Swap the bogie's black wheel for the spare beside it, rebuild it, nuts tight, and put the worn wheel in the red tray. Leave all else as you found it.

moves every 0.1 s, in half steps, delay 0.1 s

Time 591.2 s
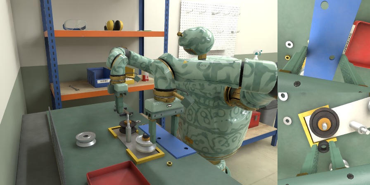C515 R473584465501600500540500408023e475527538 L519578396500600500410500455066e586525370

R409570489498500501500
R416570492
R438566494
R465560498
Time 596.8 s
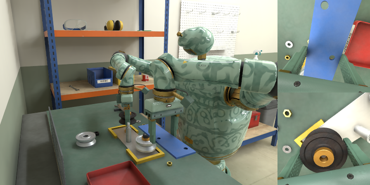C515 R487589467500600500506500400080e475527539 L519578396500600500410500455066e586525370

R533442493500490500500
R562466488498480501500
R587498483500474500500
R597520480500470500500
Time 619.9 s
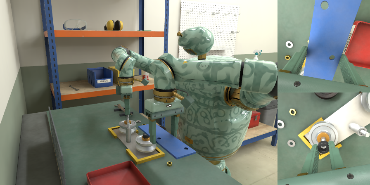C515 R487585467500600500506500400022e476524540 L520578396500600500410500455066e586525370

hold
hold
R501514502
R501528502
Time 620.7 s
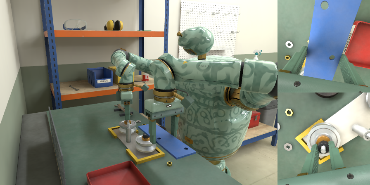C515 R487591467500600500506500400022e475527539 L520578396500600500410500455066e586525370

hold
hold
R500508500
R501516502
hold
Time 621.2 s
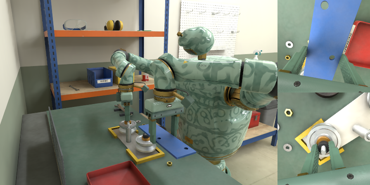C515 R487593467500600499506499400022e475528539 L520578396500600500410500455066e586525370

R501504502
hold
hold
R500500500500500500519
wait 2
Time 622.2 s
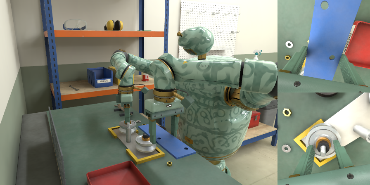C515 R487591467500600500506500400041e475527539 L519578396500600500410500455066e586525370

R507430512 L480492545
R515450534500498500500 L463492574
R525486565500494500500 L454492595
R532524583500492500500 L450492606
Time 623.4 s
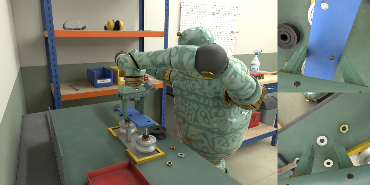C515 R499601499500600500517500401041e475534567 L494579445501600500410500456066e548518400

L498516504
hold
R501498502
hold
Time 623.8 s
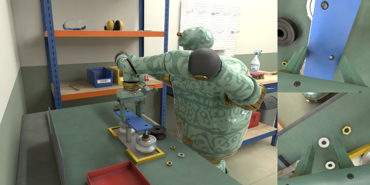C515 R500601499500600500517500401041e475534567 L494583447500600500410500455066e547520400

hold
hold
L502494499
hold
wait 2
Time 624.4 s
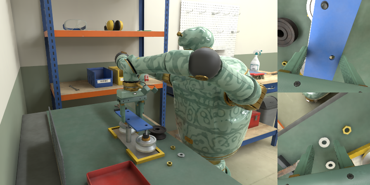C515 R499602499500600500517500401041e475534567 L493583446500600500410500455066e547520400

L503498500
L503504500
L503508500
L501506502
L501502502
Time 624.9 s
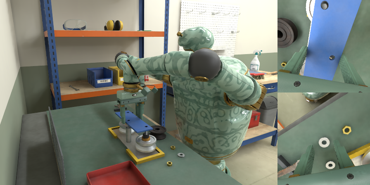C515 R499602499500600500517500401041e475534567 L494585446500600500411500455066e547521399

hold
L503494500
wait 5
L503494503
hold
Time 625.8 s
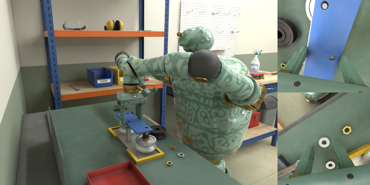C515 R499602499500600500517500401041e475534567 L494585446500600500411500455066e547521399

hold
hold
L503504500
L503514500
L503520500
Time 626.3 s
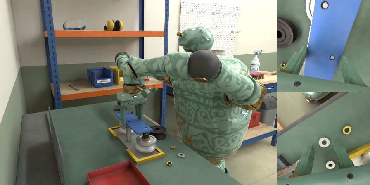C515 R499602499500600500517500401041e475534567 L494587447500600500411500455066e547522399

L503518500
L503510500
hold
hold
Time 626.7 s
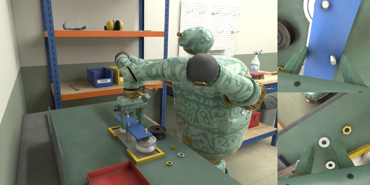C515 R499602499500600500517500401041e475534567 L494590446500600500411500455066e546524399

hold
L501500502500500500518
hold
hold
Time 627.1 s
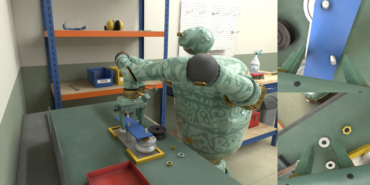C515 R499601499500600500517500401041e475534567 L494590447500600500411500455084e546524399

hold
L503494500
L503470500
L504446499500500500496
L521440488500494500500
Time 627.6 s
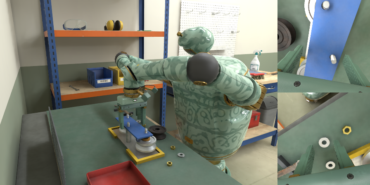C515 R499602499500600500517500401041e475534567 L494586446500600500411500455083e547521399

L544452475500486500491
L570478459500476500500
L588500449500470500492
L598510443500466500500
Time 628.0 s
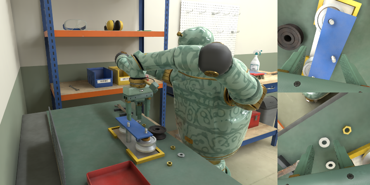C515 R499602499500600500517500401041e475534567 L504579441500600500417500445062e559515390

L598514443500466500491e588486443
L597524444499464498500
L592536448500464497492
L581558454500466497500
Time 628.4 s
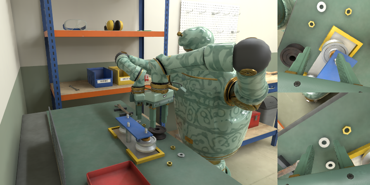C515 R499601499500600500517500401041e475534567 L524583429499600500433499426046e577514379

L570574459499468498494
L559574467499470498500
L547560475500476500500
L530534486500486500500
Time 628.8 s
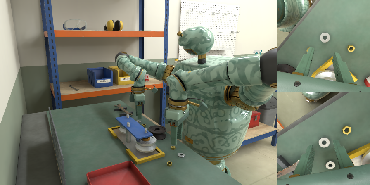C515 R499602499500600500517500401041e475534567 L537597422500600500451500413040e586521372

L512512495
hold
hold
hold
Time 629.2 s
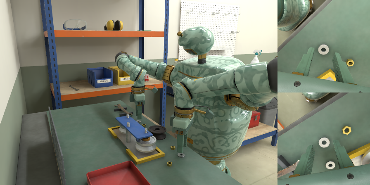C515 R499601499500600500517500401041e475534567 L540600420500600500455500411040e587522371

hold
L499500498
hold
hold
hold
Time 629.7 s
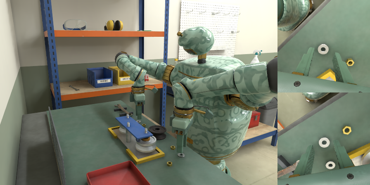C515 R499601499500600500517500401041e475534567 L539600420500600500454500411040e587523371

R500512500 L501514502
R497526500 L500528503
R497532500 L500534503
R500528500 L500528500
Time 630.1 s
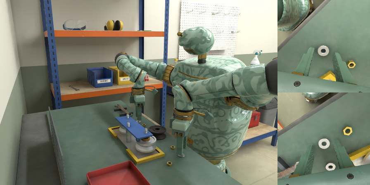C515 R499605499500600500517500401041e474536566 L539604420500600500454500411040e585525370

R503516500 L503516500
hold
hold
R500498500500500500460 L501500502500500500460
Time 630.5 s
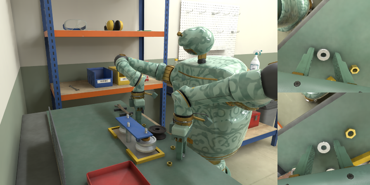C515 R499608499500600500517500401041e474537566 L539607420500600500454500411040e584526370

hold
hold
L500498500
hold
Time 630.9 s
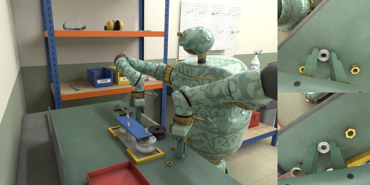C515 R499608499500600500517500401025e474537566 L539607420500600500454500411023e584526370

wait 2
R499472496 L496472501500498500500
R495444488500498500500 L487444503500496500500
R489428468500490500500 L465428511500484500500
R481426446500482500500 L443428516500472500500
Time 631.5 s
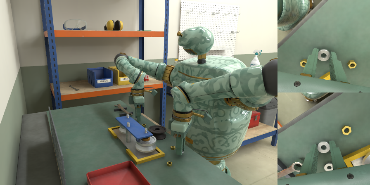C515 R498601497500600500518500402025e475532564 L537600421500600500457500410023e584521373

R473426429500480500500 L426430520500464500500
R472428422499478498500 L418430523500462500500
R473430419497478500500 L417430524500462500500
R470432419498478501500 L417432524501462502500
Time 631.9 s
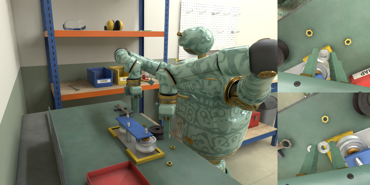C515 R493586482501600500532500405025e476523551 L522585425501600500481500402023e574510383

R472442425498482501500 L424440521500466503500e457480543
R478454438498484501500 L439452517500472503500
R488474463 L466474509500484500500
L488488505
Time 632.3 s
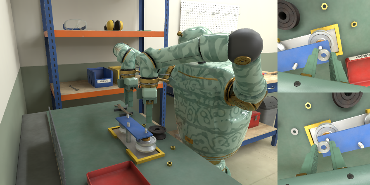C515 R488575467500600500544500410025e479518540 L507574429500600500503500400023e567506391

hold
hold
hold
hold
R498518501 L503520503
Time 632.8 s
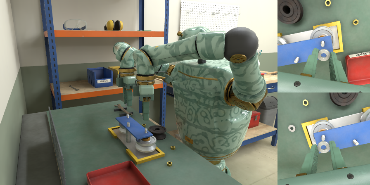C515 R487574467500600500544500410025e479518540 L507573429501600500504500400023e567506391

R498538501 L504540505
R498546501 L504548505
R498542501 L504540505
R501530502 L504528502
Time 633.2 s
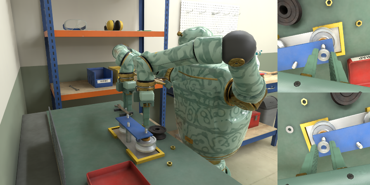C515 R487582467500600500544500410025e477523540 L507581429501600500504500400023e564510390

R501518502 L503520500
R500508500
hold
hold
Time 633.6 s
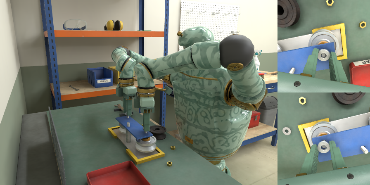C515 R487585467500600500544500410025e476524539 L507585430501600500504500400023e564511389

R501508502 L501506502
R501516502 L501514502
R500518500 L500518500
R500514500 L500516500
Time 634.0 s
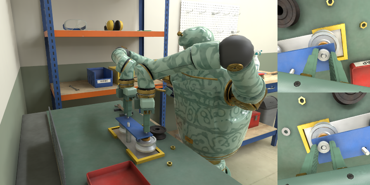C515 R487588467500600500544500410025e476525539 L507587430501600500504500400023e563512389

R501510502 L501510502
hold
hold
R500500500500500500515 L501502502500500500517
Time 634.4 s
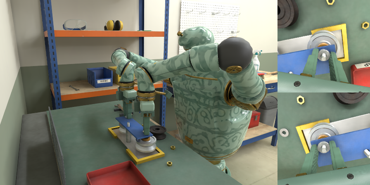C515 R487589467500600500544500410025e476526539 L507588430500600500504500400023e563513389

hold
L501500502
hold
R501494502 L501496502
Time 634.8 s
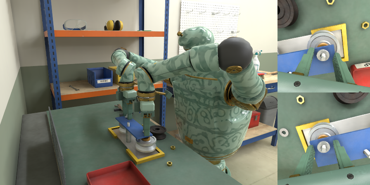C515 R487589467500600500544500410040e476526539 L507588430500600500504500400040e563513389

R501468502 L503474500
R501446507500502500500 L506450495500498500497
R498452535500512500500 L523454474501492502500
R493480568500524500500 L540480451500484500497
